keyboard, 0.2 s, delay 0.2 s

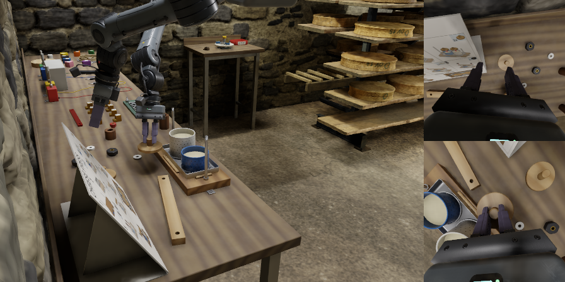R -211 535 1187, -3 94 -35, -100 0 7, 21. L -347 409 1052, -32 95 -5, -15 0 99, 50. Base. Camera 653, 1 41 91, 100 -1 0

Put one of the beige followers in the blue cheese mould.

R> d40 r21 s5 e2 x21
